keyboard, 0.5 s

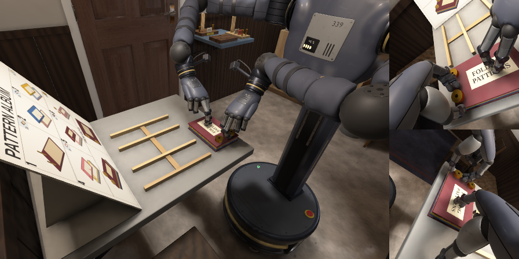R 31 415 624, 1 100 -5, 54 -5 -84, 96, tips 15 -12 123, 24 106 124, 6 107 125, -10 41 66, -21 39 60. L 137 406 523, -1 100 0, 70 1 71, 32, tips 15 -23 125, 24 -70 125, 7 -70 125, -10 -40 66, -21 -39 59. Base. Camera 451, 2 61 79, 100 -4 0

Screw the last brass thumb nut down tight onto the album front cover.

R> x8 middle -1 -1 1 L> x15 thumb 0 -6 0 index 0 7 0 middle 0 8 0
